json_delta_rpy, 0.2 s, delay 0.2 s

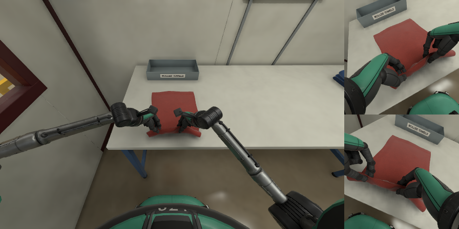R 439 -42 839, -13 33 -93, 99 3 -12, 0, tips 16 38 126, 27 52 126, 9 54 127, -10 43 56, -22 42 51. L 427 69 850, -20 -37 -91, -98 11 17, 2, tips 16 -39 123, 23 -56 125, 6 -56 124, -10 -43 56, -22 -42 51. Base. Head 0 46. Camera 114 0 1341, 64 0 -77, 0 -100 0

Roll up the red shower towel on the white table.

{"right": {"position": {"x": -2.8, "y": 0.2, "z": -3.8}, "rotation": {"roll": 0.8, "pitch": -5.0, "yaw": 0.7}}, "left": {"position": {"x": -2.4, "y": 0.2, "z": -2.6}, "rotation": {"roll": -0.2, "pitch": -3.7, "yaw": -0.1}, "grip": 0.00}}
